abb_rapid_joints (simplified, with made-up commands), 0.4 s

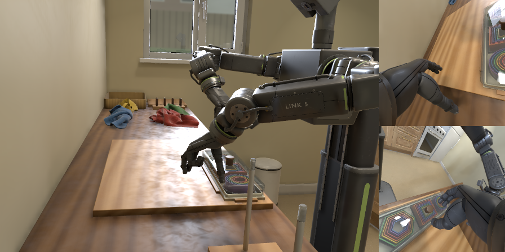R joints 96 19 -96 99 122 -56 -48, 393 86 173, 0 3 -100, -48 88 3, 39, tips 13 13 104, 20 64 106, 5 64 105, -8 34 55, -18 33 48. L joints 102 75 -114 106 102 -41 -21, 497 303 105, 0 0 -100, -71 71 0, 81, tips 13 11 103, 20 -89 104, 5 -89 105, -8 -33 56, -18 -33 50. Torso joints 729. Base. Camera 653 1009 388, -16 -96 -22, -99 15 4
T_ROB_R: MoveAbsJ [96.2,18.9,-95.5,99.4,122.0,-56.1,-48.1], v10, fine, tool0;
T_ROB_R: g_MoveTo 38.7;
T_ROB_R: Set_thumb [12.7,13.2,104.1];
T_ROB_R: Set_index [20.1,64.5,105.6];
T_ROB_R: Set_middle [5.2,64.3,105.1];
T_ROB_R: Set_ring [-8.0,34.1,55.0];
T_ROB_R: Set_little [-18.4,33.0,48.3];
T_ROB_L: MoveAbsJ [102.0,74.8,-114.2,106.4,101.7,-41.4,-21.0], v10, fine, tool0;
T_ROB_L: g_MoveTo 80.6;
T_ROB_L: Set_thumb [12.8,10.9,102.9];
T_ROB_L: Set_index [20.3,-89.4,104.1];
T_ROB_L: Set_middle [5.4,-89.2,105.5];
T_ROB_L: Set_ring [-8.4,-33.4,55.7];
T_ROB_L: Set_little [-18.1,-32.7,50.4];
Set_torso [728.8];
Set_base [0.0,0.0,0.0];

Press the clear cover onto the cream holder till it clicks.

T_ROB_R: MoveAbsJ [96.3,23.7,-93.5,100.1,123.8,-60.3,-50.8], v100, fine, tool0;
T_ROB_R: g_MoveTo 38.9;
T_ROB_R: Set_thumb [12.6,12.9,104.0];
T_ROB_R: Set_index [20.2,64.6,105.6];
T_ROB_R: Set_middle [5.2,64.5,105.2];
T_ROB_R: Set_ring [-8.0,34.1,55.1];
T_ROB_R: Set_little [-17.4,33.0,50.1];
T_ROB_L: MoveAbsJ [101.9,74.9,-114.2,106.3,101.8,-41.4,-21.2], v10, fine, tool0;
T_ROB_L: Set_thumb [12.9,10.8,103.0];
T_ROB_L: Set_index [20.3,-89.5,104.1];
T_ROB_L: Set_middle [5.4,-89.4,105.4];
T_ROB_L: Set_ring [-8.5,-33.4,55.6];
T_ROB_L: Set_little [-17.9,-32.7,50.4];
Set_base [-0.1,-0.2,0.0];
